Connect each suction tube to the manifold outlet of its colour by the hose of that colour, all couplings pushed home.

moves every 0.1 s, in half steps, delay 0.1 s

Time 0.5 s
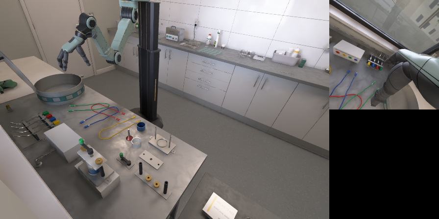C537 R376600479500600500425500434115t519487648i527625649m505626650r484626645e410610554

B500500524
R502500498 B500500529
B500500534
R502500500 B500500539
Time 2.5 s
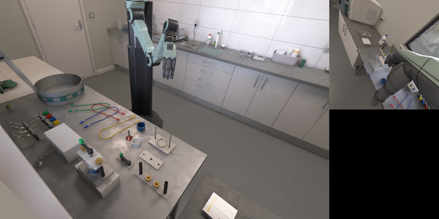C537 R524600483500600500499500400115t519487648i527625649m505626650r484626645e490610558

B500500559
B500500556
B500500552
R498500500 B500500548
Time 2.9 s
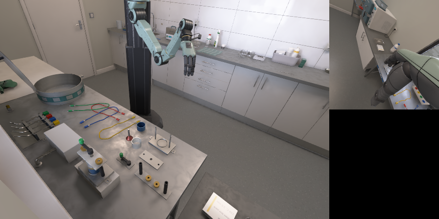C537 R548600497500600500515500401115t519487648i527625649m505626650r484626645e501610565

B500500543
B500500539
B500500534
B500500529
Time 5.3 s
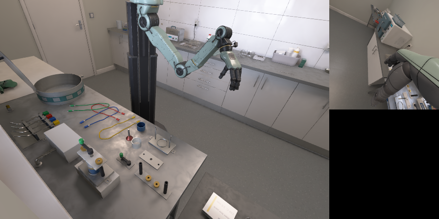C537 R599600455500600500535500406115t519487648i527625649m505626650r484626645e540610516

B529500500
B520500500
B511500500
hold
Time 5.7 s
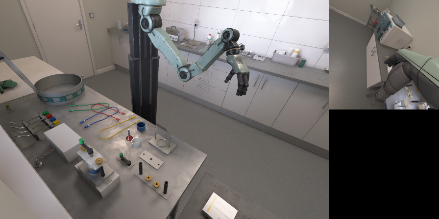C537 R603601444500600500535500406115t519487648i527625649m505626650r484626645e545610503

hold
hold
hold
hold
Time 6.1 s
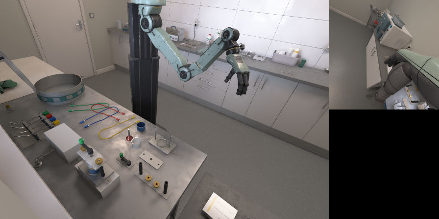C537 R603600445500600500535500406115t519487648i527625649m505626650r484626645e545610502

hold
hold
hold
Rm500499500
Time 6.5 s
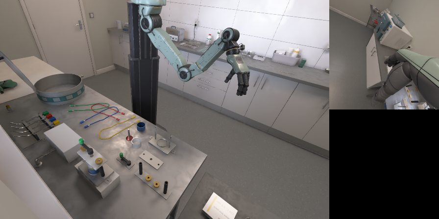C537 R603600445500600500535500406115t519487648i527625649m505626650r484626645e545610502

Ri498500500m500486501r500492501
Ri495500500m501449484r500462497
Ri493500499m502433456r502429468
Rm502451448r502438444
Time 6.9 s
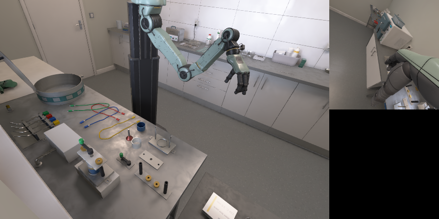C537 R603600444500600500535500406099t519487648i524625649m506586641r483597644e545610502

Rm502481464r504470443
Rm501496485r501494468
Rm500499493
Rm500500495r500499497
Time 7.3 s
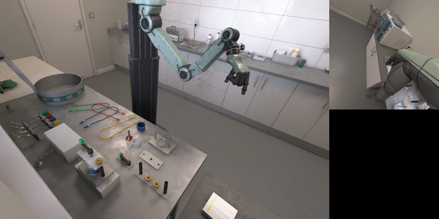C537 R603600445500600500535500406082t520487647i520625648m508553593r486548581e545610502

hold
R486504498496504498500t500503501i500491502r500500499
R458514495491510495500t500506501i500487502
R427524489485520490500t500509501i500486501
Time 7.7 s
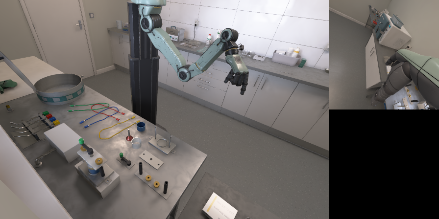C537 R601601444501600498532497405078t520489648i520619649m508553590r486548580e544611503

R403532486482528486500t500510500i500489500
R389540486484536486500t500510500i500490500
R384542490488540486500t500510500i500490494
R386540490490540487500t500510500i500489488
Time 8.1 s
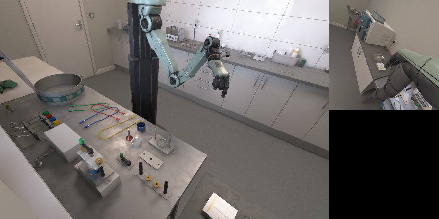C537 R576610440511598483505482402054t520503649i520601649m508553590r486548580e526629511

R386538492492538487500t500510496i501491484
R382534493495536489500t500510490i502492487
R382530495497536494500t501510484i502492493
R383528498497536496500t502509484i502491497
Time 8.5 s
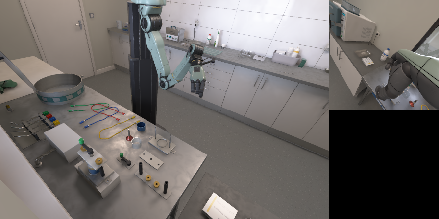C537 R550617438514596474475478406033t521518639i522588631m508553590r486548580e510639519

R385528500499536496500t502509490i501494499
R385526500500538496500t501510496i501495500
R383528500500540496500t500509499i500496500
R383530500501542494500
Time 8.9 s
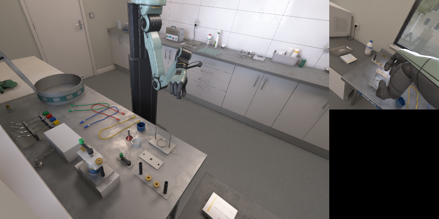C537 R524623438511595470449479417017t522530629i523580630m508553590r486548580e498644525

R383530502501542494500t500502500
R385530504501540494500t500501500
R385530504501538494500
R385528504500540496500t501502499i501496499m500500498r500500499
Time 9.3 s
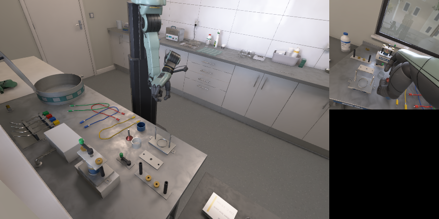C537 R502628438508594468428483433014t522533629i523579630m508553590r486548580e491646529

R384528506500540498500t500501500i500500501m500500499r501500500
R384528506500540498500i500501500r500500501
R384526506500540498500m500500501r500500501
R384528508502542498500
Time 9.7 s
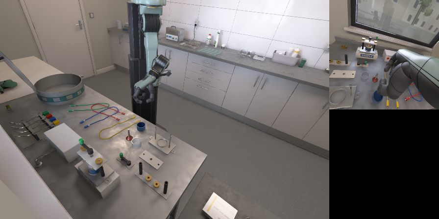C537 R472635439501594466409487461012t522534629i523579630m508553589r487548580e484647534

R384530508502542498500
R384532508502542498500
R386534508502544496500
R386536510504544497500
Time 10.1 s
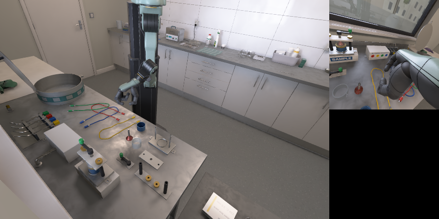C537 R446642441494595469401491491013t522534629i523579630m508553589r487548580e480647532

R388540510507542495500
R388542510505542493500
R390544513505544495500
R392548513504544497500
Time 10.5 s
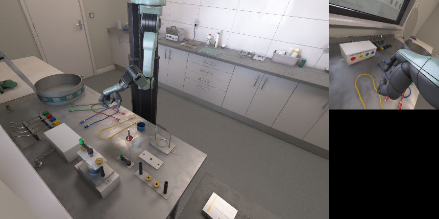C537 R425650444491596474402496519013t522534629i523579630m508553589r487548580e476646527

R396556511507544495500
R402564512509544493500
R410574511509542491500
R420576510509538491500
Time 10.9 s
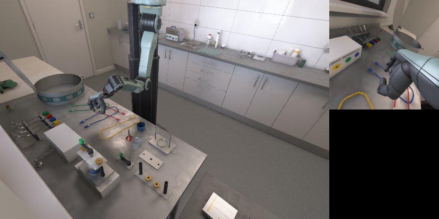C537 R400666447490598484415500553013t522534629i523579630m508553589r487548580e466642517

R437564508509532493500
R455546507507522495500
R479522504504510497500
hold
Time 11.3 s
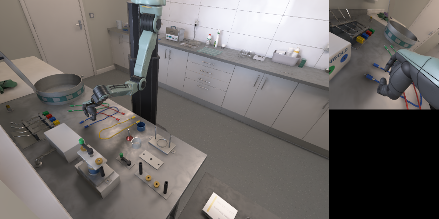C537 R390676449493599491426500567013t522534629i523579630m508553589r487548580e460639511

hold
hold
hold
R495510489
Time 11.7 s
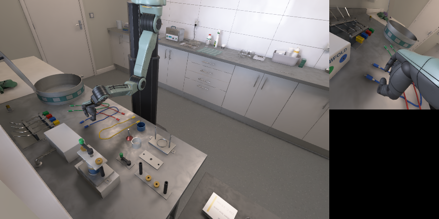C537 R390676449492599491426500567013t522534629i523579630m508553589r487548580e460639511

R490518481502500498500
R489524474504500497500
R488528470504500497500
R491528477
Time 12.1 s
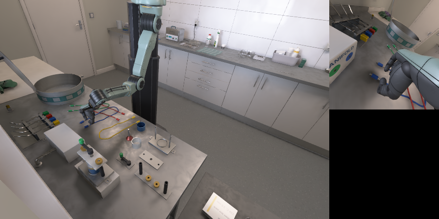C537 R388681445494600494426500567013t522534629i523579630m508553589r487548580e458637507

R496522487500500498500
R497518494
R498516498500500500500
R500514500
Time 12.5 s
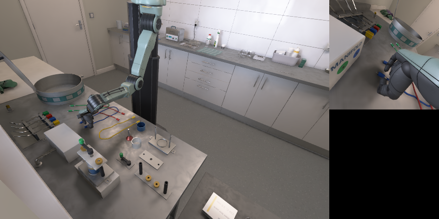C537 R387686442495600495426500567013t522534629i523579630m508553589r487548580e456634503

R500512500
R500512500
R502510500
R502506500
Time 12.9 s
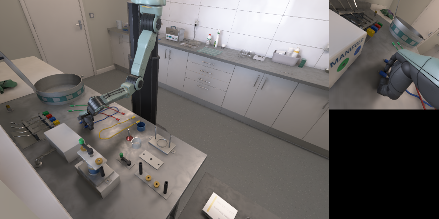C537 R387689442495600495426500567013t522534629i523579630m508553589r487548580e456634503

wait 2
R500502502
R500504502i500500501
R500506502
R500508502i499500501
R500510500
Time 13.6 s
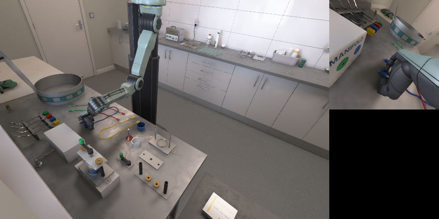C537 R387689442495600494426500567012t522534628i524578630m508553589r487548580e456634503

R500500500
hold
hold
hold
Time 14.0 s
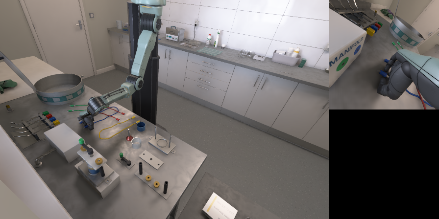C537 R387689442495600495426500567012t522534629i523578630m508553589r487548580e456634503

hold
Ri499501501
Rt500502500i500499501
Rt500505500i500495500
hold
Ri500495500
Ri500495500
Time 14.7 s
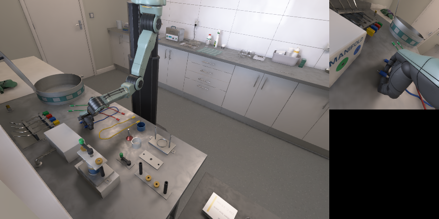C537 R387689442495600495426500567006t522538629i524574630m508553589r487548580e456634503

Rt500501500
Rt500502500i500495500
Rt500503500i500495500
Rt501504498i501496498r500500499
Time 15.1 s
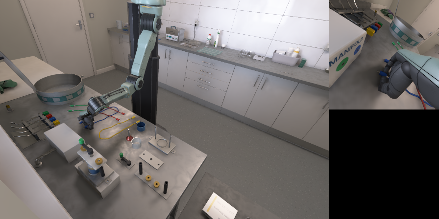C537 R387689442495600495426500567002t522539629i524570631m508553589r487548580e456634503

Rt502516491i503486491m500500497r500500497
Rt504527483i506477482m500500496r500500496
Rt504529482i506474481m500500496r500500496
Rt505529483i506473481m500500496r500500496
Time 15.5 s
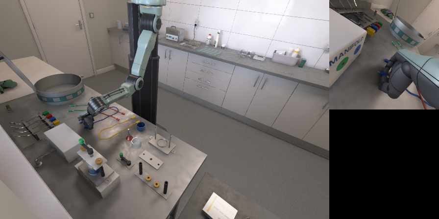C537 R387689442495600495426500567000t522542627i525568629m508553587r487548577e456634503

Rt505528484m500500496r500500497
Rm500500496r500500497
Rt506528483i506473480m500500496r500501497
hold
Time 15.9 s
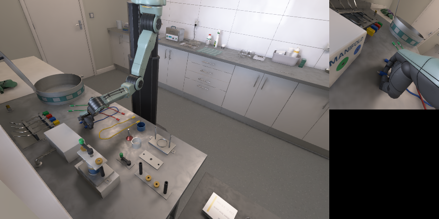C537 R387689442495600495426500567000t521543627i525568630m508553581r487548572e456634503

Rm500500497r500501497
hold
Rm500501497r500501498
hold
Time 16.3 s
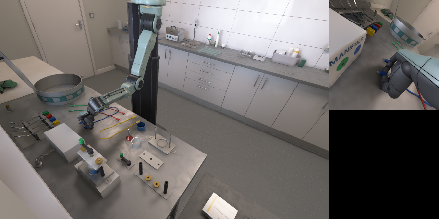C537 R387689442495600495426500567000t521543627i525568630m508553578r487550569e456634503

R500494500r500502499
R500488500
R500482500
R498476498498500500500
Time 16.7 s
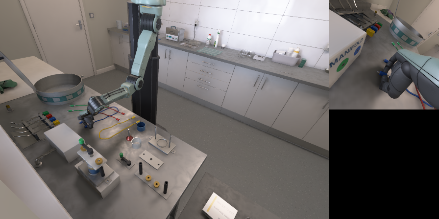C537 R387687442495600495426500567000t521543627i525568630m508554576r487552568e456634503

R489464489486498500500
R481452477472498501500
R473448473462496501500
R469454470456496501500
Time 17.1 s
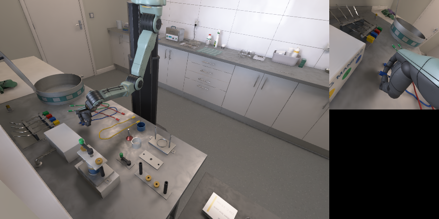C537 R384678437495598480425510565000t521543627i525568630m508554576r487552568e455636506

R473468473462496501500
R479480477469496502500
R490490487484498502500
hold
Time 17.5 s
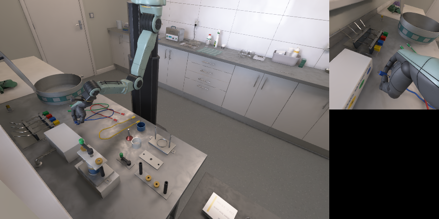C537 R378672431496589455423526558000t521543627i525568630m508554576r487552568e454637511

R502500500498500500500
R500500500
hold
hold
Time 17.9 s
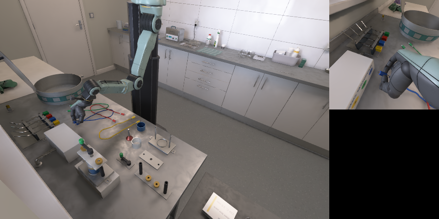C537 R379671431496588454423526558000t521543627i525568630m508554576r487552568e454637511

hold
hold
R498506498507502495500
R497510496513502490500
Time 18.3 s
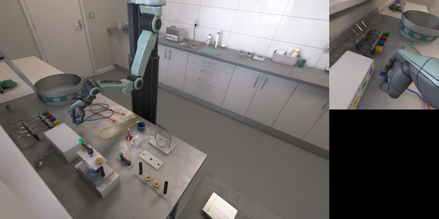C537 R378672431497589455424526559000t521543627i525568630m508554576r487552568e453637510

R495514491518504486500
R493518491522504483500
R491518491522504483500
R491516491522504483500t507527484i506472479
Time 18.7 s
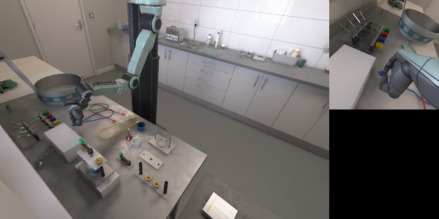C537 R377676429505595468428526564000t521543627i525568630m508554576r487552568e449631502

R491514489520504484500
R491510489516504488500
R493504493
R495500495502500498500
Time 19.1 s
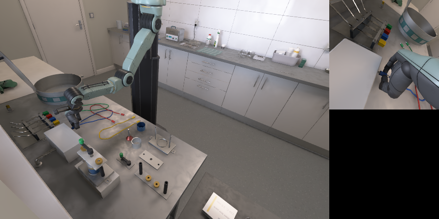C537 R376679427515597481432524570000t522543627i525568630m508554576r487552568e440620491

R497500496
R495498491
R495498491
R495500491
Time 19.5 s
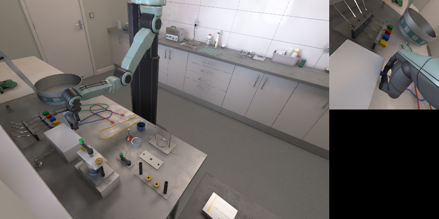C537 R375679426515597481432524570000t522543627i525568630m508554576r487552568e439619490

R495500491498498502500
R493498489498496502500
R494498487
R494498485500496500500
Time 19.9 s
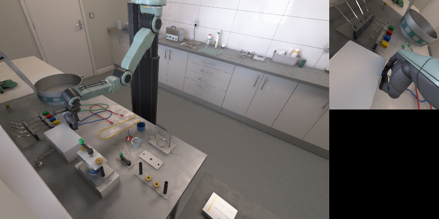C537 R374679425515597481431524569000t521544627i525568630m508554576r487552568e439618489

R494498483498494500500
R492498481498494502500
R492496481t506527482i506472479
R491496477500496502500
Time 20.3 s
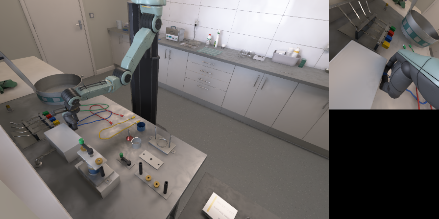C537 R374679425515597481430524567000t520544627i525568630m508554576r487552568e439618489

R491498475498494502500
R491496475
hold
R495496477500496500500
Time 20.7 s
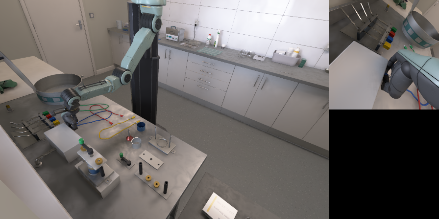C537 R373679424515597480429525566000t517545626i525569630m508554576r487552568e438617489

hold
hold
hold
R497496475
R497496473
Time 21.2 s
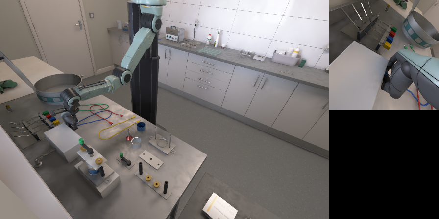C537 R373679424515597480429525565000t517545626i525569630m508554576r487552568e438617488

R497496471500496502500
R497496471
R497498471
R497500477
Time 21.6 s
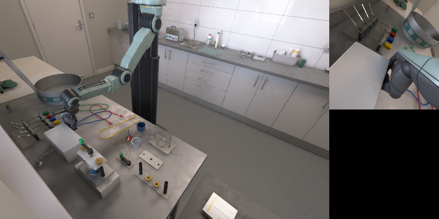C537 R373679423515597480428524566000t517546626i525570630m508554576r487552568e438616488

R495500479
hold
R497498477
hold
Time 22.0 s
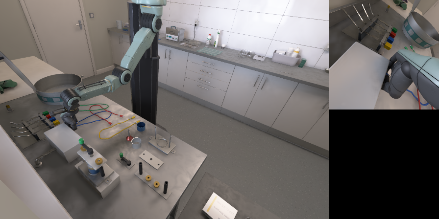C537 R373679423515597480428524565000t517546626i525569630m508554576r487552568e438616488

hold
R498498486500498500500
R501498494500500500500
R502500500502502498500
